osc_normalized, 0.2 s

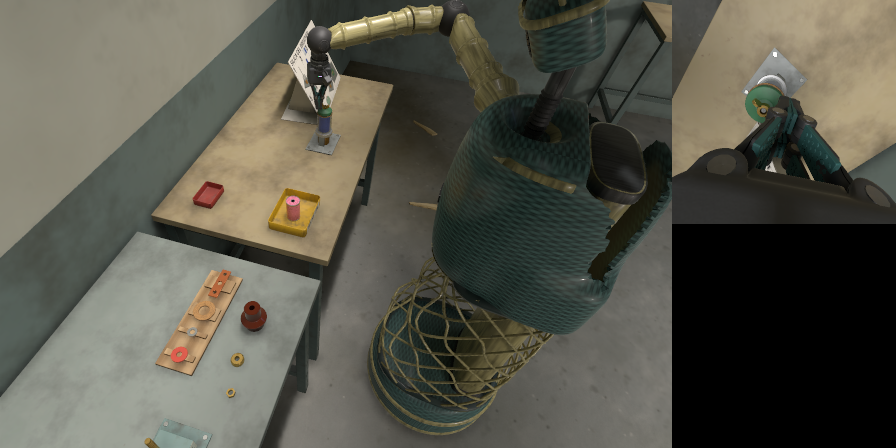R 731 -354 191, 0 0 -100, 86 52 0, 0. Base. Camera 205 892 1014, 21 -63 -74, -93 -37 5

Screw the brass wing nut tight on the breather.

[0.009, -0.033, 0.055, 0.004, 0.006, 0.170, 0.29, 0.000, 0.000, 0.000]
